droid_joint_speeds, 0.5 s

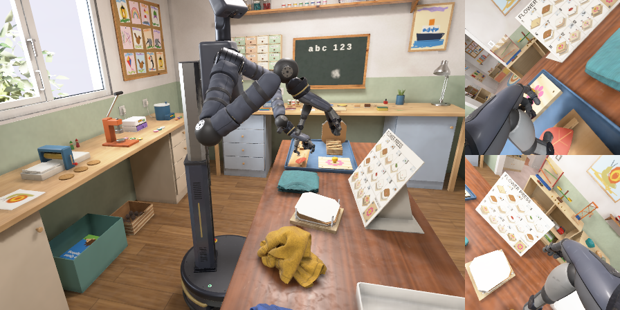R joints -23 47 56 124 67 -92 -4, 350 -501 370, 0 0 -100, 100 0 0, 96, tips 15 -12 123, 21 106 124, 4 106 125, -13 107 122, -28 104 102. L joints 65 37 -125 101 -18 -43 108, 473 112 71, 19 -8 -98, -86 46 -21, 36, tips 15 -11 112, 15 -82 113, 6 -43 74, -10 -40 66, -21 -39 59. Torso joints 875. Base. Camera 85 -1411 629, -1 94 -34, 100 -1 -5

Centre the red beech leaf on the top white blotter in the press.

[0.00, 0.00, 0.00, 0.00, 0.00, 0.00, 0.00, 0.00, 0.000, 0.000, 0.000, 0.000, 0.000, 0.000, 0.000, 0.000, 0.000, 0.000, 0.000, 0.000, 0.000, 0.000, 0.000, 0.00, -0.01, 0.00, -0.01, 0.01, 0.01, 0.00, 0.63, 0.000, 0.000, 0.000, 0.000, 0.000, 0.000, 0.000, 0.000, 0.000, 0.000, 0.000, 0.000, 0.000, 0.000, 0.000, 0.000, -0.001, 0.000, 0.139]
